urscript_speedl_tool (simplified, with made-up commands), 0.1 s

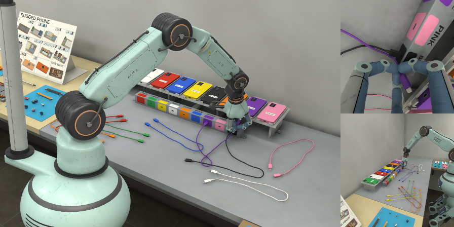R 258 977 1462, 10 98 16, 63 -19 75, 0, tips 0 -5 133, 9 5 131, -8 4 131. Base. Camera 1019, 0 53 85, 100 0 0

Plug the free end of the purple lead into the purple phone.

speedl(in_tool([0.001, -0.003, -0.019, 0.00, 0.00, 0.00]), a=5)
rq_move(254)
set_thumb([0.000, 0.000, 0.000])
set_index([0.000, 0.000, 0.000])
set_middle([0.000, 0.000, 0.000])
set_base([0.000, 0.000, 0.00])
